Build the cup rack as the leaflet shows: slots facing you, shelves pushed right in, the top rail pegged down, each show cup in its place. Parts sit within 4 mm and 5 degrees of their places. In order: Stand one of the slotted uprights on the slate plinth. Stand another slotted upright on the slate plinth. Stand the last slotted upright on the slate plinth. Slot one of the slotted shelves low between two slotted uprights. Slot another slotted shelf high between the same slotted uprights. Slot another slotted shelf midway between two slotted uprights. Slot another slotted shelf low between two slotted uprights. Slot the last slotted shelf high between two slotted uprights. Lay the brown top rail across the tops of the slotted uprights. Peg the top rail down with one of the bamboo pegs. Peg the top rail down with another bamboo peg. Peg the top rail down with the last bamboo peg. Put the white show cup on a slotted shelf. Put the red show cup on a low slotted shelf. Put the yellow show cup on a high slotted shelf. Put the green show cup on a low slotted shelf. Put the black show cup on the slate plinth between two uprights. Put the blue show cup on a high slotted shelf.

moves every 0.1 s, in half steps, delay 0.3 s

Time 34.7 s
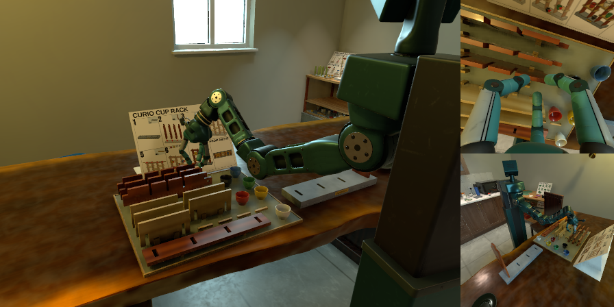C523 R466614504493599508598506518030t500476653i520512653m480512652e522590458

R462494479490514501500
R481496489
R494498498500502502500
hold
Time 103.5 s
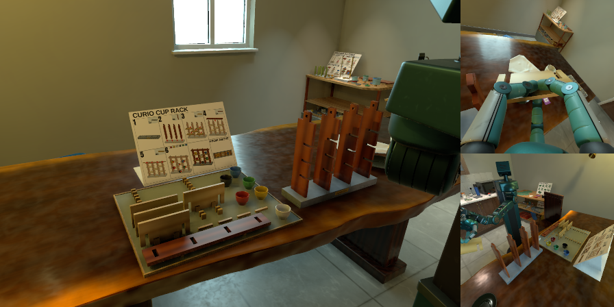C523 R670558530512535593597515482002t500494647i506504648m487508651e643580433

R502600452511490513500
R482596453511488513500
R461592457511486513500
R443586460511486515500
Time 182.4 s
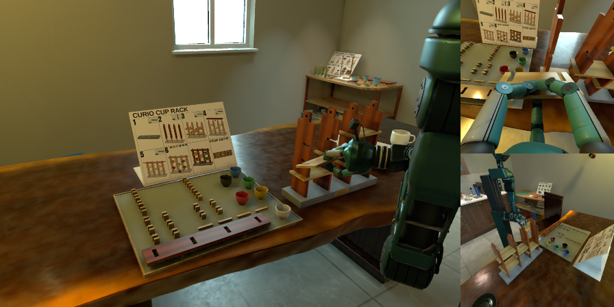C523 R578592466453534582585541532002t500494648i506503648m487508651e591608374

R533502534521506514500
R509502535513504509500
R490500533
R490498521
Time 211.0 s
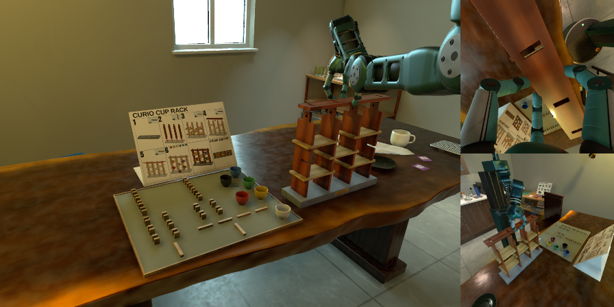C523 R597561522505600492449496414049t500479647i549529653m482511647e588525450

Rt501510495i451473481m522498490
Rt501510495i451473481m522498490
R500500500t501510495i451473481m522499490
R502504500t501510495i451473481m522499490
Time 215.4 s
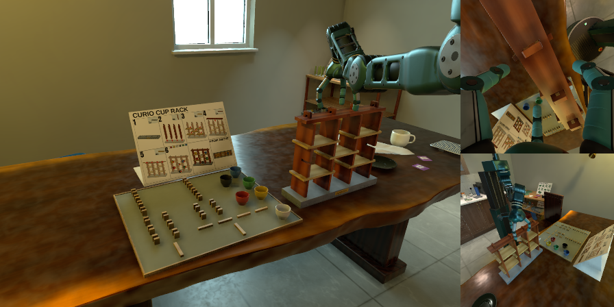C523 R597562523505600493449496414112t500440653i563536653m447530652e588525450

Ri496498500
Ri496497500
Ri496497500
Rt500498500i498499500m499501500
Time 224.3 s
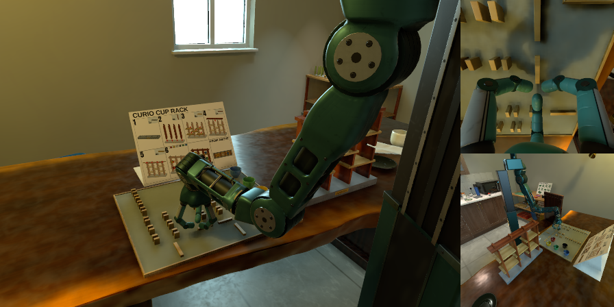C523 R476644448500600500497500400017t500483637i515508637m485508637e524588387

hold
hold
Rt500505500i495497500m505497500
hold
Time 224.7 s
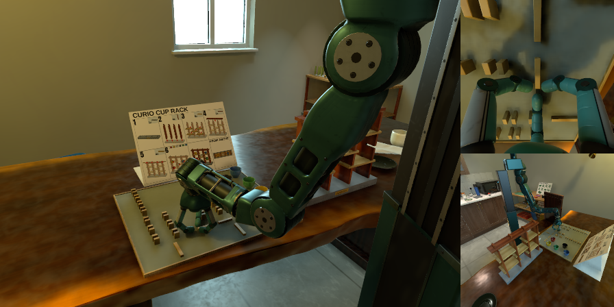C523 R476647448500600500497500400017t500483637i515508637m485508637e524588387

Rt500505500
Rt500505500i495497500m505497500
Rt500500499i499500499
Rt500499499m505497500
Rt500502498i497498497m501499499
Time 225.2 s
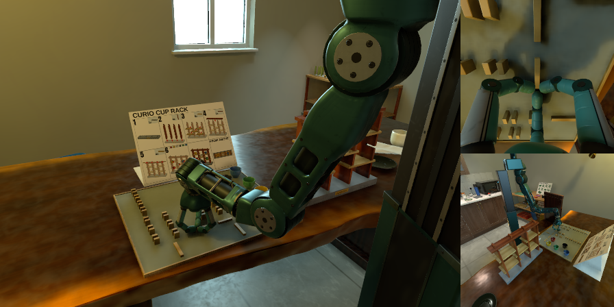C523 R476647448500600500497500400008t500488637i511506638m491505637e524588387

Rt500505498i494497497m503498497
Rt500506498i494496497
Rm502499497
R500494500t500505497i494496496
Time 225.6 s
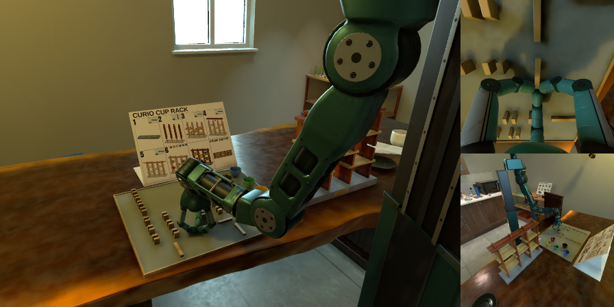C523 R476647448500600500497500400005t500487637i511506637m494503636e524588387

R500480500
R500466500
R500458500
R500456500
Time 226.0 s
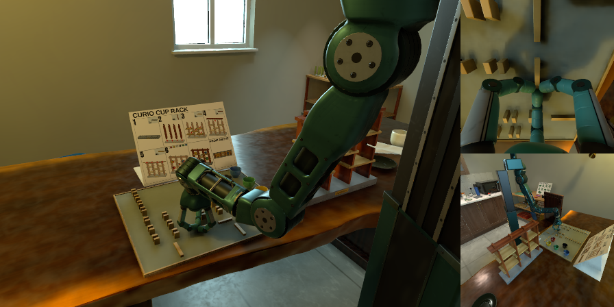C523 R476645448500600500497500400003t500488638i511506638m496502634e524588387

R500460500
R500472500
hold
hold
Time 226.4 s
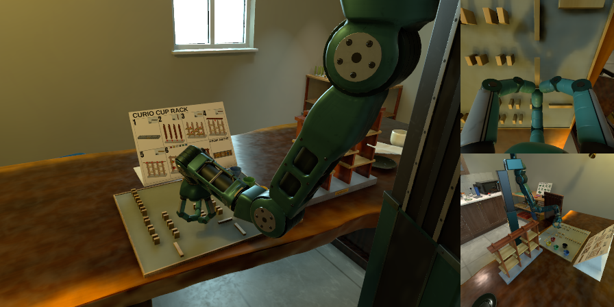C523 R476636448500600500497500400003t500488638i511506638m496502634e524588387

hold
B498500500
B493500502
R500498500 B486500504
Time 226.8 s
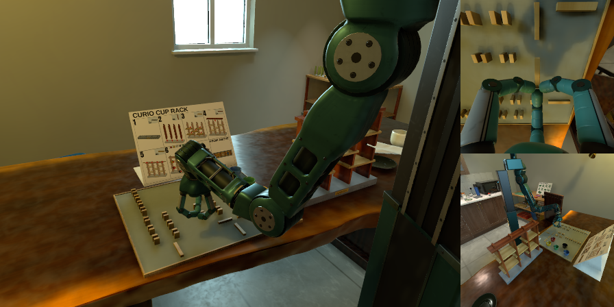C523 R476634448500600500497500400003t500488638i511506638m496502634e524587387

B478500506
B471500508
B464500510
B457499512
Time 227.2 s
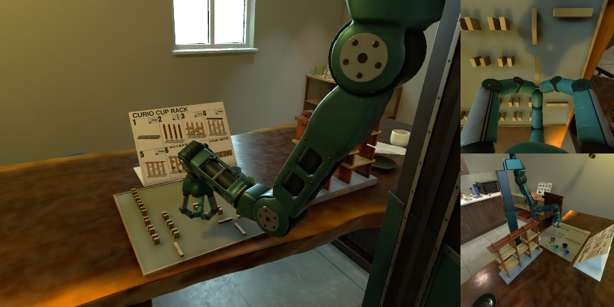C523 R480635448500600500497500400003t500488638i511506638m496502634e529587387

B451499513
B445499513
B441499513
B436499514
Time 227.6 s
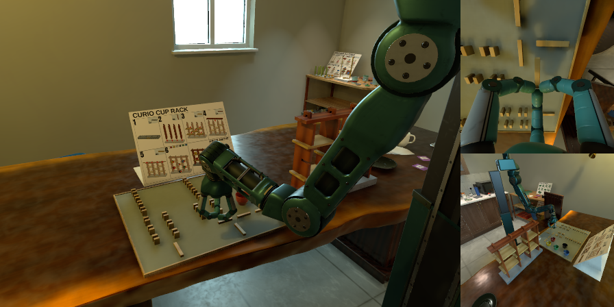C523 R495634446500600500501500400003t500488638i511506638m496502634e546587387

B433499515
B431499516
B428499517
B427499516
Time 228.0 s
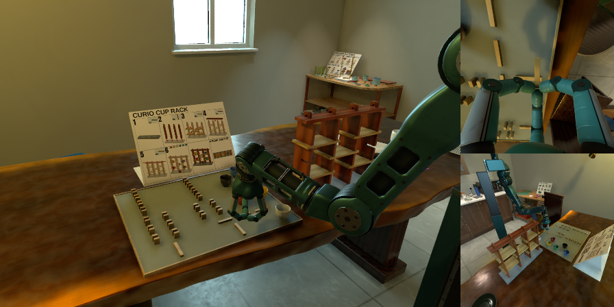C523 R519634446500600500505500400003t500488638i511506638m496502634e572587389

B427499517
B428499517
B429499516
B431499516
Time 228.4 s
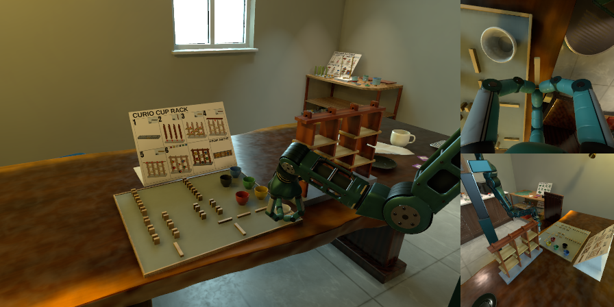C523 R547634446500600500510500400003t500488638i511506638m496502634e602587392

B435499516
B438499515
B442499513
B447499511
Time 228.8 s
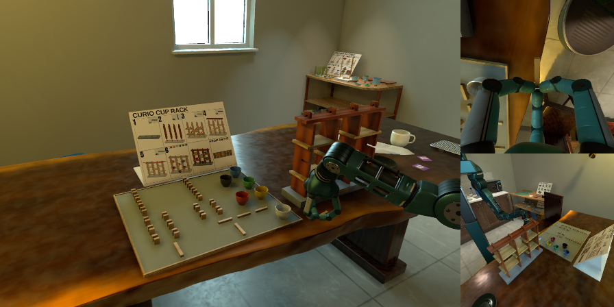C523 R572634447500600500515500401003t500488638i511506638m496502634e630587396

B454499510
B460499509
B466500507
B473500504
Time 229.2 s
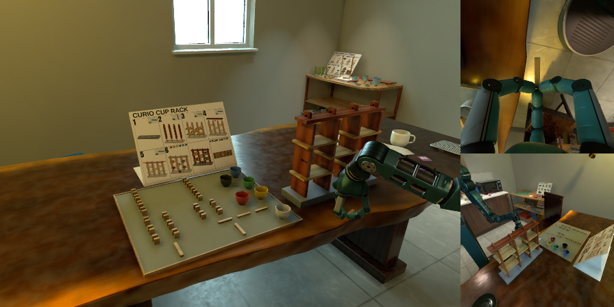C523 R592634449500600500519500402003t500488638i511506638m496502634e652587400

B481500504
B488500504
hold
hold
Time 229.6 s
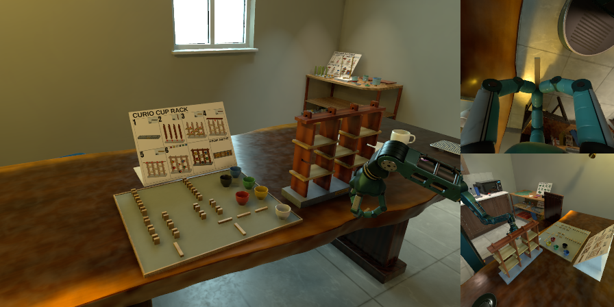C523 R603634451500600500520500402003t500488638i511506638m496502634e664587403

hold
hold
hold
R500496502
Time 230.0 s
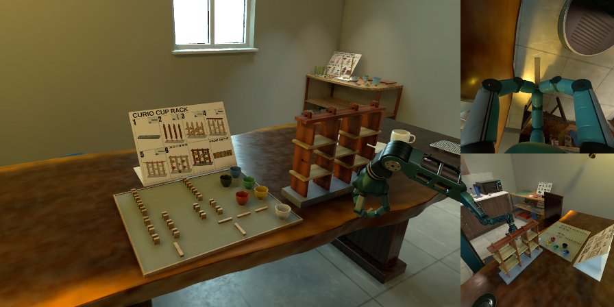C523 R603634451500600500521500402003t500488638i511506638m496502634e665587403

R493476509502504498500
R485452519502506496500
R476428530504510494500
R475412536504512494500
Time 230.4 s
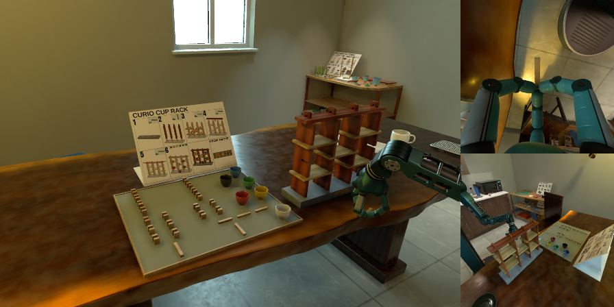C523 R603632452501600500519500402003t500488638i511506638m496502634e663587404

R473402538504512494500
R475398540504512496500
R479398542502512498500
R481398544502512498500
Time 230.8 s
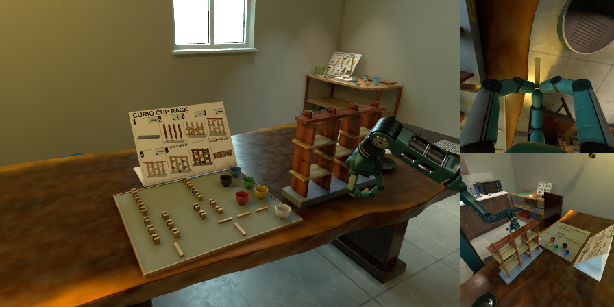C523 R598614459505600503512502401003t500488638i511506638m496502634e652579410

R485398545502512498500
R492398549502510500500
R498402554502510500500
R505406560502508500500
